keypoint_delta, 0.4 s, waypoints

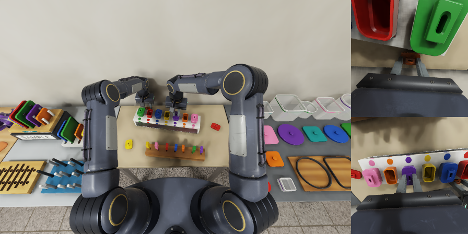R 5 637 482, 0 100 1, -99 0 14, 15. L -189 720 598, 0 100 6, -100 0 3, 36. Base. Camera 748, 0 81 58, 100 0 0

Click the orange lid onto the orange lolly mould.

R501500501510501496488501499 L500505502535500498463500501 B500500500
